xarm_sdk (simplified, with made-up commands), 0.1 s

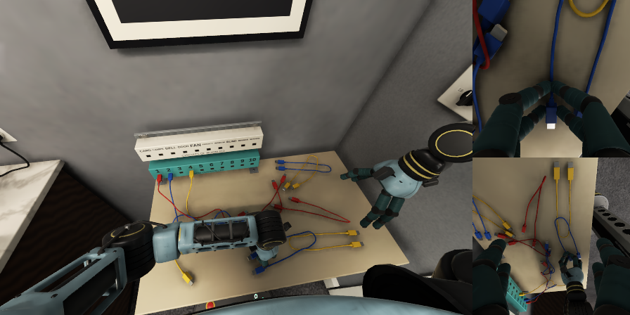R 282 -372 1021, 5 26 -97, -98 19 0, 112, tips 18 -66 131, 19 66 131, -19 66 131, -19 -66 131. L 247 -118 799, 0 -1 -100, -94 -34 1, 0, tips 19 5 132, 19 -6 132, -19 -13 131, -19 13 130. Base. Camera 127 -16 1449, 63 -11 -77, -17 -99 0
right.set_servo_cartesian([281.8, -371.9, 1020.7, 179.8, 15.2, -100.7])
right.set_gripper_position(850)
right.move_thumb(18.5, -66.0, 131.0)
right.move_index(18.6, 66.0, 131.2)
right.move_middle(-18.6, 66.2, 131.3)
right.move_ring(-18.6, -66.1, 131.3)
left.set_servo_cartesian([246.8, -118.3, 799.3, 179.6, -0.7, -70.1])
left.set_gripper_position(0)
left.move_thumb(19.0, 5.4, 131.6)
left.move_index(18.6, -6.2, 132.3)
left.move_middle(-18.6, -12.9, 130.6)
left.move_ring(-18.6, 13.5, 130.5)
base.move(0.0, 0.0, 0.0)

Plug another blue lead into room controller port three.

right.set_servo_cartesian([281.8, -371.7, 1020.9, 179.8, 15.1, -100.7])
right.move_thumb(18.5, -65.7, 131.2)
right.move_index(18.6, 65.9, 131.4)
right.move_middle(-18.6, 66.2, 131.5)
right.move_ring(-18.6, -66.0, 131.3)
left.set_servo_cartesian([248.4, -116.2, 832.2, 179.6, -0.6, -70.9])
left.move_thumb(19.0, -23.4, 111.6)
left.move_index(18.6, 34.6, 98.4)
left.move_middle(-18.6, 25.6, 103.7)
left.move_ring(-18.6, -24.3, 104.5)
